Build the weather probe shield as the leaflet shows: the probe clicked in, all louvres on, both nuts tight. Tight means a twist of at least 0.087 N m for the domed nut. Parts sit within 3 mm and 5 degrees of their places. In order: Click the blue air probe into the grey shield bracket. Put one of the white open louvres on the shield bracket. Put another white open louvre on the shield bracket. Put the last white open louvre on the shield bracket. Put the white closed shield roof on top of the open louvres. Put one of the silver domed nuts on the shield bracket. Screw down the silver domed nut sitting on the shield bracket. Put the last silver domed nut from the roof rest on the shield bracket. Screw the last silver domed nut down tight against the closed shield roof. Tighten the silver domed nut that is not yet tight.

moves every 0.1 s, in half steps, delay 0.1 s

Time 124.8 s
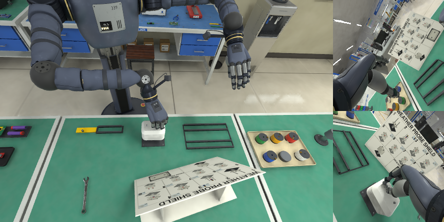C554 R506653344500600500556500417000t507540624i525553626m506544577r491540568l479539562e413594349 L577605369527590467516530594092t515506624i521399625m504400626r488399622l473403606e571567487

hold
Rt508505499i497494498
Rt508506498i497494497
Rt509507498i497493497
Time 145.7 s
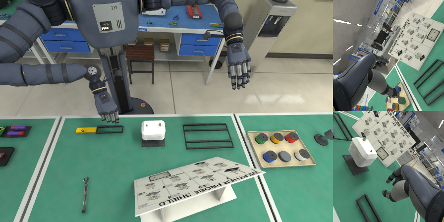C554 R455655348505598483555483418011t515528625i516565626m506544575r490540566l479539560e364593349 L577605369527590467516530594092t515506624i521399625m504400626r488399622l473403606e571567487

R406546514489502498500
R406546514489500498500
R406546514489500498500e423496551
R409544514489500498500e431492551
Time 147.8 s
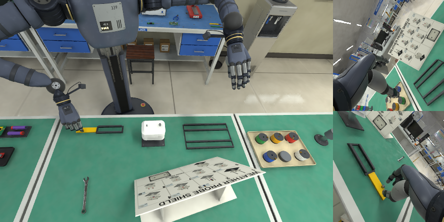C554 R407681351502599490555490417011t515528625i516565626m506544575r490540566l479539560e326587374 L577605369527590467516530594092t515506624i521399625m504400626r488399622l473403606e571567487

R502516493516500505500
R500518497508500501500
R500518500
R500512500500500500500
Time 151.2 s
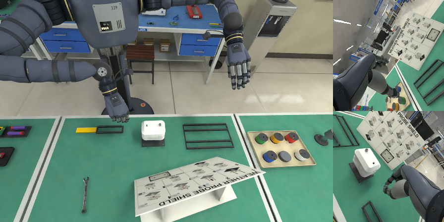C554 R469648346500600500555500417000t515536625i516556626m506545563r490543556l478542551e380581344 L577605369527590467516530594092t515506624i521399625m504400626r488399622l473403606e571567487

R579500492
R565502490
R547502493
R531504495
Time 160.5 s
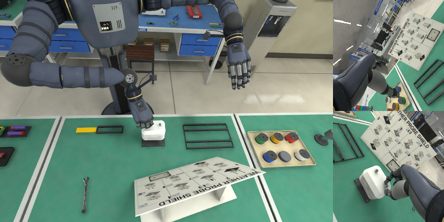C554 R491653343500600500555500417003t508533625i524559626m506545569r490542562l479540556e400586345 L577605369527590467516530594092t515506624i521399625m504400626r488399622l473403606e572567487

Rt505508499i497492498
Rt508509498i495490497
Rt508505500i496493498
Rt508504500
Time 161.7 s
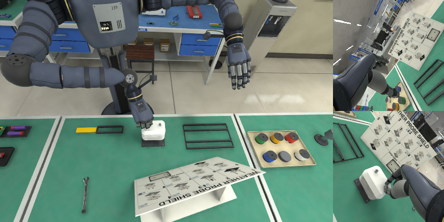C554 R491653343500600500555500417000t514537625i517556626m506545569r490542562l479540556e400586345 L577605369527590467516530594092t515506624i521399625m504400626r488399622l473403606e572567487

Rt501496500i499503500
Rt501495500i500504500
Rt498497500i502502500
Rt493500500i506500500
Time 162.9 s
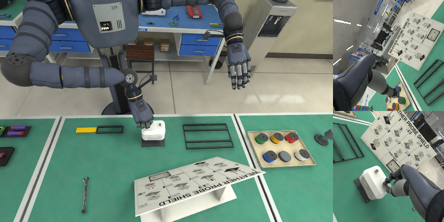C554 R491652343500600500555500417000t507540624i523553626m506545570r490542562l479540556e400586345 L577605369527590467516530594092t515506624i521399625m504400626r488399622l473403606e572567487

Rt509505499i497494497
Rt509506498i497493497
Ri497492496
Rt508508497i497491497
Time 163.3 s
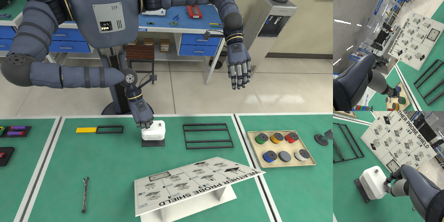C554 R491652343500600500555500417000t510538625i521555626m506545570r490542562l479540556e400586345 L577605369527590467516530594092t515506624i521399625m504400626r488399622l473403606e572567487

hold
Rt507509497
hold
Rt502497500i498502499
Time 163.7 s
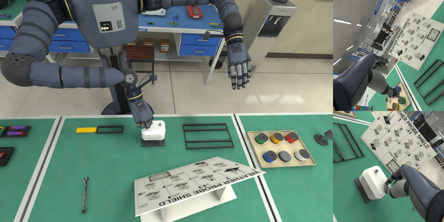C554 R491653343500600500555500417000t514537625i517557627m506545570r490542562l479540556e400586345 L577605369527590467516530594092t515506624i521399625m504400626r488399622l473403606e572567487

Rt501495500i498504499
Ri500504499
Rt495498500i504502500
Rt491501499i508499500
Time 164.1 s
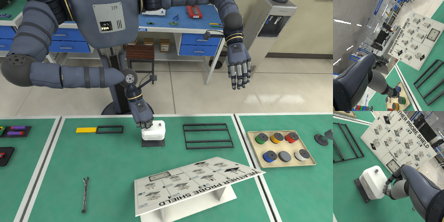C554 R491653343500600500555500417004t515533625i516560626m506545570r490542562l479540556e400586345 L577605369527590467516530594092t515506624i521399625m504400626r488399622l473403606e572567487

Rt489505499i509495500
Rt493506500i506494500
Rt500507500i501493499
Rt507509499i497491498
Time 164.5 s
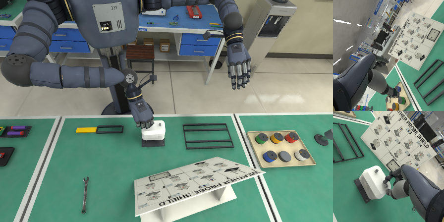C554 R491653343500600500555500417000t504536624i526556626m506545570r490542562l479540556e400586345 L577605369527590467516530594092t515506624i521399625m504400626r488399622l473403606e572567487

Rt509509499i495490498
Rt508505500i496494499
hold
Rt508505499i497494497
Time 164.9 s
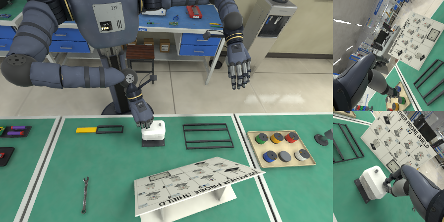C554 R491652343500600500555500417000t508540625i523553627m506545570r490542562l479540556e400586345 L577605369527590467516530594092t515506624i521399625m504400626r488399622l473403606e572567487

Rt508506498i497493497
Rt508507497
Rt508508497i497492497
hold
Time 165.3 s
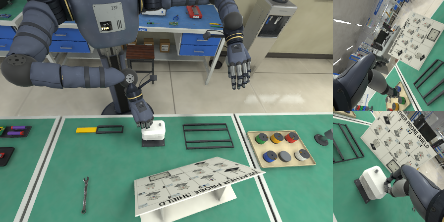C554 R491652343500600500555500417000t510538625i520555627m506545570r490542562l479540556e400586345 L577605369527590467516530594092t515506624i521399625m504400626r488399622l473403606e572567487

Rt507509497i498490496
hold
Rt503499500i499500500
Rt502496500i500504500
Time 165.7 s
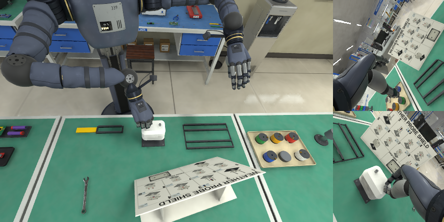C554 R491653343500600500555500417000t514536625i516556626m506545570r490542562l479540556e400586345 L577605369527590467516530594092t515506624i521399625m504400626r488399622l473403606e572567487

Rt501495500
Rt497497499i503502499
Rt492500500i506500500
R500500500t489504500i509497500
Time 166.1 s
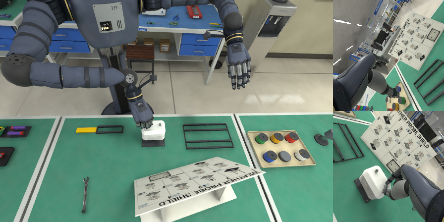C554 R491653343500600500555500417005t516532625i516560626m506545570r490542562l479540556e400586345 L577605369527590467516530594092t515506624i521399625m504400626r488399622l473403606e572567487

Rt491505500i508495500
Rt497507499i503494499
Rt504508499i498492498
Rt508510499i495490498
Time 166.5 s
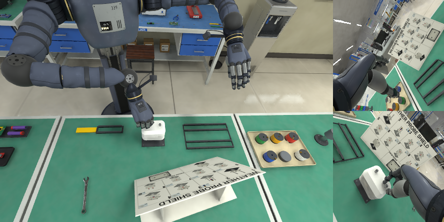C554 R491653343500600500555500417000t504536625i526556626m506545570r490542562l479540556e400586345 L577605369527590467516530594092t515506624i521399625m504400626r488399622l473403606e572567487

Rt509505500i496493499
hold
Rt508505499i497494497
Rt508506498
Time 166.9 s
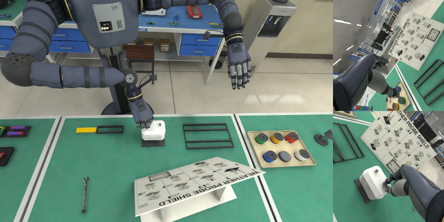C554 R491652343500600500555500417000t508540625i523553627m506545570r490542562l479540556e400586345 L577605369527590467516530594092t515506624i521399625m504400626r488399622l473403606e572567487

Ri497493497
Rt509508498i497493497
Rt509509497
Ri497493497
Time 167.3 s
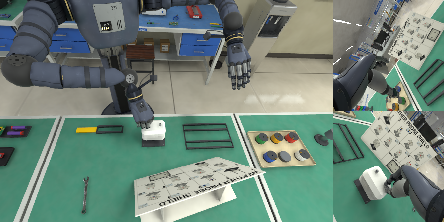C554 R492652343500600500555500417000t509537625i520553626m506545570r490542562l479540556e400586345 L577605369527590467516530594092t515506624i521399625m504400626r488399622l473403606e572567487

Rt509510497
Rt505500500i498502500
Rt503498500i499505500
Rt502497499i499506499
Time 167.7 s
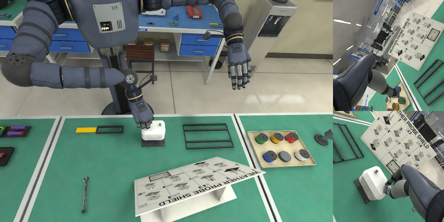C554 R492653343500600500555500417000t513535625i516554626m506545570r490542562l479540556e400586345 L577605369527590467516530594092t515506624i521399625m504400626r488399622l473403606e572567487

Rt499498499i501505499
Rt494499500i505502499
Rt490502500i509499500
Rt490505500i509495500
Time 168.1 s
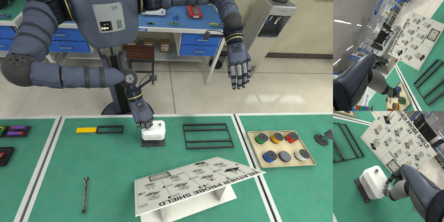C554 R491653343500600500555500417006t513532625i518560626m506545570r490542562l479540556e400586345 L577605369527590467516530594092t515506624i521399625m504400626r488399622l473403606e572567487

Rt495506500i505494500
Rt502508500i500493499
Rt507509499i496491498
Rt508509498i495490497
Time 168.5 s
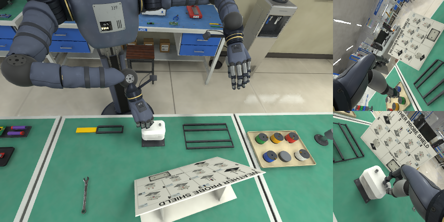C554 R491653343500600500555500417000t504537625i526555626m506545570r490542562l479540556e400586345 L577605369527590467516530594092t515506624i521399625m504400626r488399622l473403606e572567487

Rt508505499i496494498
hold
Rt508505499
Rt508506498i497493497
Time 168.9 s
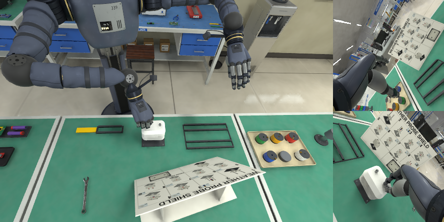C554 R491653343500600500555500417000t508539625i522554626m506545570r490542562l479540556e400586345 L577605369527590467516530594092t515506624i521399625m504400626r488399622l473403606e572567487

hold
Rt508508497i497491496
Ri498491497
Rt507509497
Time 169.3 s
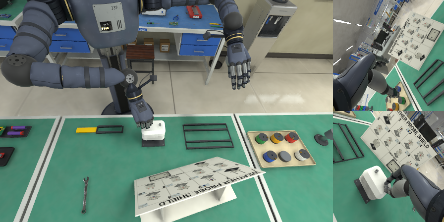C554 R491653343500600500555500417000t511537625i520556626m506545570r490542562l479540556e400586345 L577605369527590467516530594092t515506624i521399625m504400626r488399622l473403606e572567487

Rt506510497
Rt502498500i499501500
Rt501495500i499504499
Rt500495500
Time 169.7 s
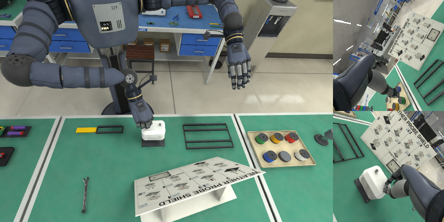C554 R491653343500600500555500417000t515536625i517557627m506545570r490542562l479540556e400586345 L577605369527590467516530594092t515506624i521399625m504400626r488399622l473403606e572567487

Rt496497500i503502500
Rt492501500i507499500
Rt490505500i510496500
Rt492506500i507494500
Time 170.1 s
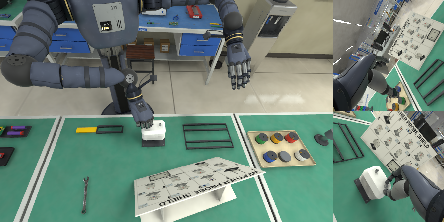C554 R491653343500600500555500417006t511532625i520560626m506545570r490542562l479540556e400586345 L577605369527590467516530594092t515506624i521399625m504400626r488399622l473403606e572567487

Rt498507499i502494499
Rt505508499i497491498
Rt509509498i495490497
Rt509505500i496493499
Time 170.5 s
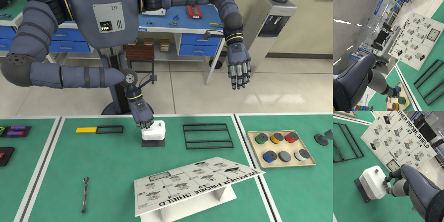C554 R491653343500600500555500417000t506540624i525553626m506545570r490542562l479540556e400586345 L577605369527590467516530594092t515506624i521399625m504400626r488399622l473403606e572567487

hold
Rt508505499i497494497
Ri497493497
Rt508507498i497493497
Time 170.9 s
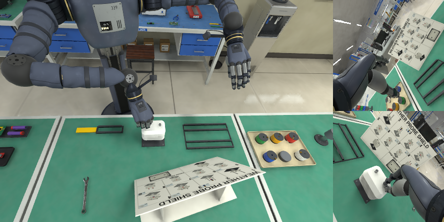C554 R491652343500600500555500417000t509539625i523554627m506545570r490542562l479540556e400586345 L577605369527590467516530594092t515506624i521399625m504400626r488399622l473403606e572567487

Rt508507497i497492496
Rt508508497i497491497
Rt508509497
hold
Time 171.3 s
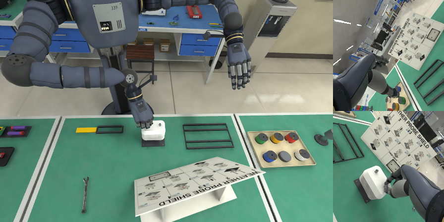C554 R491653343500600500555500417000t512537625i518556626m506545570r490542562l479540556e400586345 L577605369527590467516530594092t515506624i521399625m504400626r488399622l473403606e572567487

Rt503499500i499500499
Rt502496500i499503499
Rt501495499i499504499
Rt498497500i502503500
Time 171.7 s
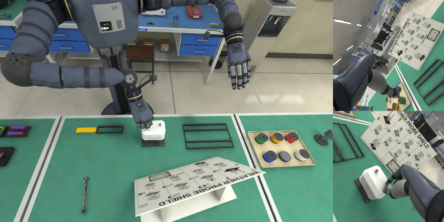C554 R491653343500600500555500417001t515535625i516558627m506545570r490542562l479540556e400586345 L577605369527590467516530594092t515506624i521399625m504400626r488399622l473403606e572567487

Rt493499500i506500500
Rt489503500i509497500
R500500500t490506500i508495500
Rt496507500i504494500
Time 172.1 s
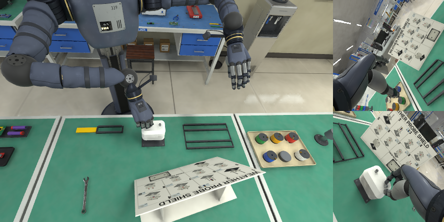C554 R491653343500600500555500417005t509533625i522559626m506545570r490542562l479540556e400586345 L577605369527590467516530594092t515506624i521399625m504400626r488399622l473403606e572567487

Rt503508500i499492499
Rt508509499i495490498
Rt508508498i495491497
Rt508504499i496494498
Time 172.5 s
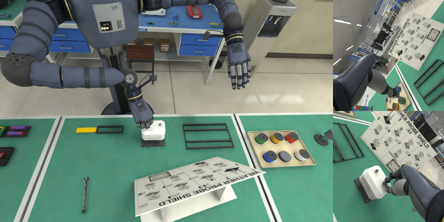C554 R491653343500600500555500417000t507540625i525553626m506545570r490542562l479540556e400586345 L577605369527590467516530594092t515506624i521399625m504400626r488399622l473403606e572567487

hold
Rt508505498
Rt508507498i497493497
Rt508507497i497492496
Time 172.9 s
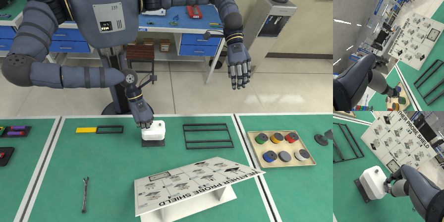C554 R491653343500600500555500417000t509538625i522554627m506545570r490542562l479540556e400586345 L577605369527590467516530594092t515506624i521399625m504400626r488399622l473403606e572567487

Ri497491496
Rt507509497
Rt507510497i499490497
hold
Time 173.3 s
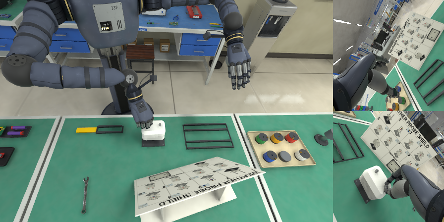C554 R491653343500600500555500417000t513537625i517556626m506545570r490542562l479540556e400586345 L577605369527590467516530594092t515506624i521399625m504400626r488399622l473403606e572567487

Rt502498500i499502500
Rt501495500i500504499
Rt499495500
Rt495497500i505501500
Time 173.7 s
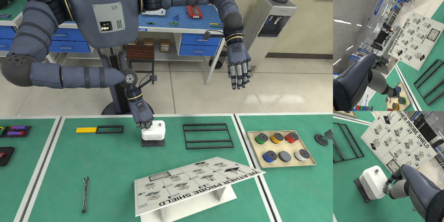C554 R491653343500600500555500417001t516535625i516558627m506545570r490542562l479540556e400586345 L577605369527590467516530594092t515506624i521399625m504400626r488399622l473403606e572567487

Rt491502500i508499500
Rt489505500i509496500
Rt493506500i506494500
Rt500507499i501493499
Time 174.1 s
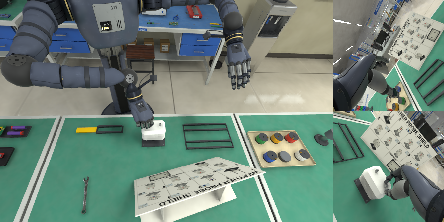C554 R491653343500600500555500417003t507534625i524559626m506545570r490542562l479540556e400586345 L577605369527590467516530594092t515506624i521399625m504400626r488399622l473403606e572567487

Rt506509499i496491498
Rt509509498i495490497
Rt508505500i496494499
Ri497494498
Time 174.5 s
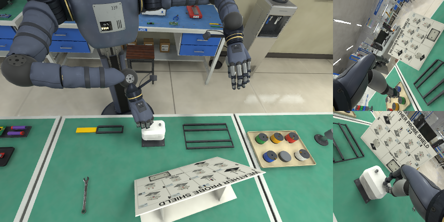C554 R491653343500600500555500417000t507541624i524553626m506545570r490542562l479540556e400586345 L577605369527590467516530594092t515506624i521399625m504400626r488399622l473403606e572567487

Rt508505499
Rt508506498i497493497
Rt508507497
Rt508508497i497492496
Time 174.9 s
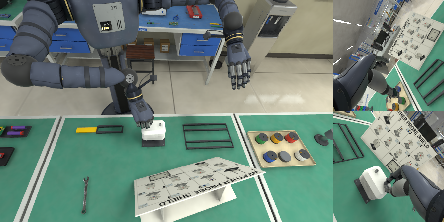C554 R491653343500600500555500417000t509538625i521555627m506545570r490542562l479540556e400586345 L577605369527590467516530594092t515506624i521399625m504400626r488399622l473403606e572567487

Rt508508497
Rt507509497
Ri500490497
Rt502499500i498500500
